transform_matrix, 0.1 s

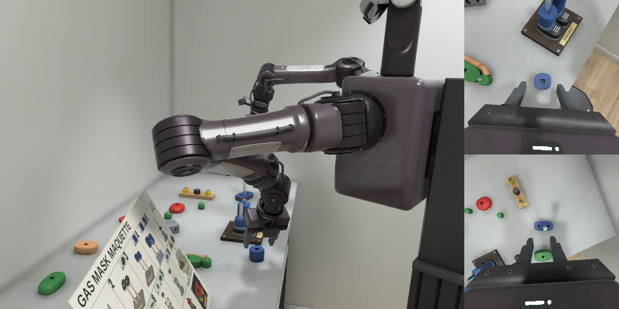R 680 -256 239, 25 2 -97, 15 -99 2, 34. L 331 116 63, 40 -25 -88, -53 -85 0, 63. Base. Camera -264 904 536, 65 -73 -22, -74 -67 3
right matrix: 0.957 0.152 0.247 0.680 0.152 -0.988 0.019 -0.256 0.247 0.020 -0.969 0.239; gripper: 0.034
left matrix: 0.749 -0.531 0.396 0.331 -0.471 -0.847 -0.245 0.116 0.466 -0.003 -0.885 0.063; gripper: 0.063
base: 0.000 0.000 0.000

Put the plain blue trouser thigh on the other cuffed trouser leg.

right matrix: 0.964 0.055 0.259 0.687 0.053 -0.999 0.014 -0.265 0.259 0.000 -0.966 0.233
left matrix: 0.749 -0.531 0.396 0.332 -0.471 -0.847 -0.245 0.115 0.466 -0.003 -0.885 0.063
